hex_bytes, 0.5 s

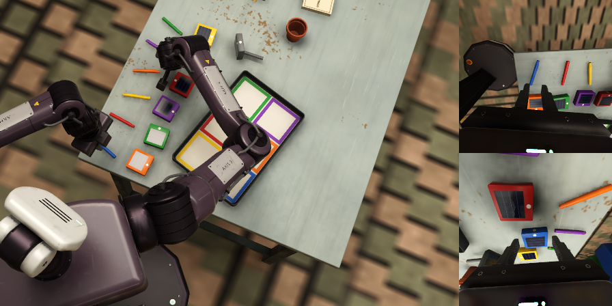R 14 1516 713, 15 90 41, -94 0 34, 68. L -197 1471 433, 12 99 5, 48 -11 87, 24. Camera 1561, 10 96 27, 100 -10 0

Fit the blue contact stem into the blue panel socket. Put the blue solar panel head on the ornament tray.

7FF7FF80080080080061773D7C7A1A9478D0A63C8C
